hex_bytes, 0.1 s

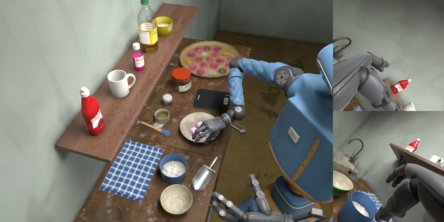R 108 1099 867, -63 74 -24, -65 -67 -35, 70, tips 17 3 125, 27 89 125, 6 90 125, -13 40 67. L 142 698 384, -46 -13 88, 88 1 47, 96, tips 17 13 122, 29 -106 124, 6 -107 125, -18 -107 121. Camera 1310, -4 72 70, 100 5 0

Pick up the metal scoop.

82579382C83D80993068B8038437F67FB7D07FF8007CD800800800800800800800800800800000800800800800800800800800800800800800
